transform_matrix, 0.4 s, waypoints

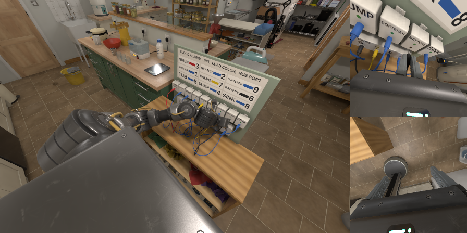R 391 -383 442, 0 0 -100, 0 -100 0, 110. L 613 225 204, 78 -16 -60, 7 -94 34, 11. Base. Head 48 47. Camera 103 59 745, 46 51 -73, 74 -67 0
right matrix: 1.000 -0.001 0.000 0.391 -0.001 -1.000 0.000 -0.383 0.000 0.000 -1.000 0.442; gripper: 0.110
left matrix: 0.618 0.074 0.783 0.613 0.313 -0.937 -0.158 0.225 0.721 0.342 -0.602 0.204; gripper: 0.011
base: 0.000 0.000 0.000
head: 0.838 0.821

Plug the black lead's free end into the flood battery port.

left matrix: 0.618 0.074 0.783 0.632 0.313 -0.936 -0.158 0.226 0.721 0.343 -0.602 0.204; gripper: 0.000
head: 0.835 0.821
